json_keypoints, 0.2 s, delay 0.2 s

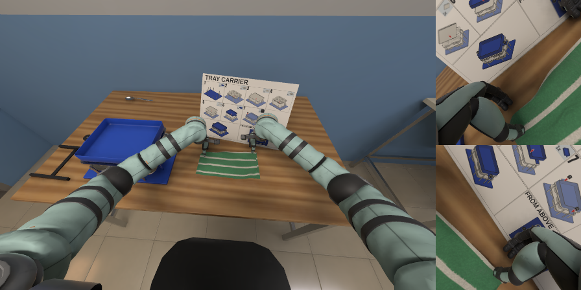R 573 -124 24, -26 0 -97, 97 1 -26, 28, tips 13 21 104, 18 64 106, 3 60 105. L 546 99 20, -26 -1 -97, -97 0 26, 38, tips 13 -17 104, 18 -68 105, 4 -66 105. Base. Head 4 44. Camera 140 6 582, 62 5 -78, 7 -100 -1
{"right": {"points": [604.2, -123.9, 140.1, 549.9, -123.8, 30.4, 596.7, -123.4, 17.9], "thumb": [12.6, 20.8, 104.3], "index": [17.7, 63.5, 105.6], "middle": [3.2, 60.1, 105.3]}, "left": {"points": [577.0, 100.1, 136.0, 518.0, 98.9, 27.6, 573.6, 99.0, 12.6], "thumb": [12.8, -16.7, 104.5], "index": [17.7, -67.5, 105.3], "middle": [3.8, -66.2, 104.9]}, "base": [0.0, 0.0, 0.000], "head": [0.070, 0.769]}

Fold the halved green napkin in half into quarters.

{"right": {"points": [590.6, -136.4, 175.3, 543.5, -142.0, 62.8, 587.2, -135.1, 53.3], "thumb": [12.6, 21.1, 104.6], "index": [17.7, 58.4, 105.3], "middle": [3.2, 58.0, 105.5]}, "left": {"points": [572.0, 109.4, 178.1, 519.8, 113.8, 67.0, 570.5, 107.5, 55.2], "thumb": [12.8, -16.8, 104.5], "index": [17.7, -62.8, 105.6], "middle": [3.8, -61.4, 104.9]}, "head": [0.068, 0.769]}
